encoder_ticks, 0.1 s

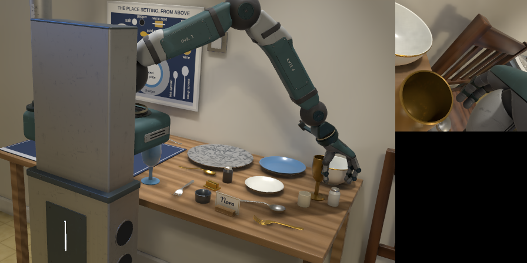R joints 52 53 92 -1 1, 477 -500 89, -1 0 -100, 60 -80 -1, 54, tips 15 13 124, 21 81 125, 4 82 125. Torso joints 668. Base. Camera -804 -706 583, 84 46 -29, 50 -87 6
2644,2648,3091,2031,2054,54,15,13,124,21,81,125,4,82,125,668,0,0,2048

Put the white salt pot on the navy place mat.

2643,2693,3074,2000,2055,54,15,12,124,21,82,125,4,82,125,668,0,0,2048
